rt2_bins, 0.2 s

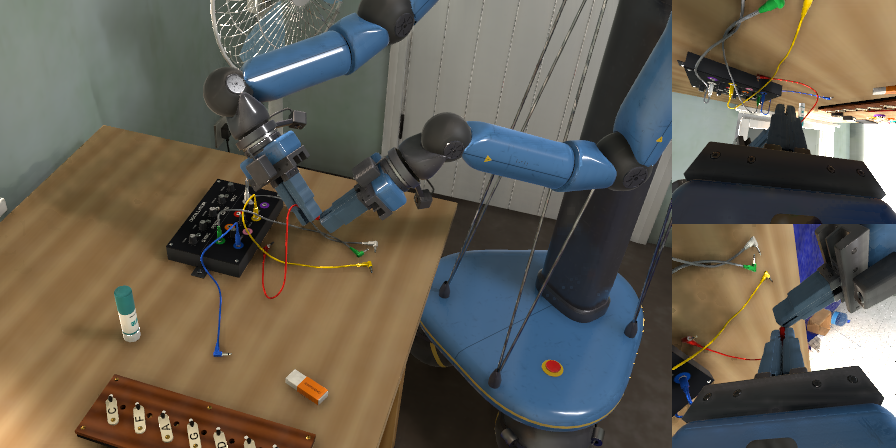R 640 5 123, -25 68 -69, -42 57 71, 7. L 607 17 103, 74 -26 -62, 37 93 5, 2. Camera 1107 792 867, -42 -64 -64, -85 53 3

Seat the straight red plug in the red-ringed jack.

0 128 128 128 128 128 128 255 128 127 128 128 128 128 190
